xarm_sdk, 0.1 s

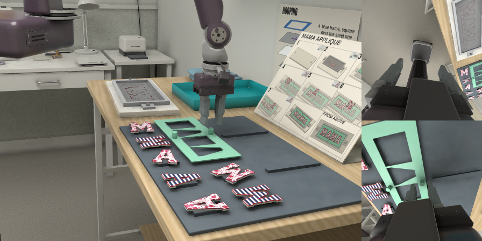R 185 -566 59, 0 0 -100, 62 -78 -1, 30. L 348 41 329, 0 0 -100, 0 -100 0, 94. Base. Camera -786 -782 386, 91 28 -32, 31 -95 3
right.set_servo_cartesian([185.3, -566.0, 59.4, -179.7, 0.0, 38.3])
right.set_gripper_position(275)
left.set_servo_cartesian([347.6, 40.7, 328.5, -179.9, 0.1, 0.0])
left.set_gripper_position(850)
base.move(0.0, 0.0, 0.0)

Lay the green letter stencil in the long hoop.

right.set_servo_cartesian([185.0, -567.0, 45.6, -179.8, 0.0, 38.3])
left.set_servo_cartesian([347.7, 40.6, 328.5, -179.9, 0.0, 0.0])
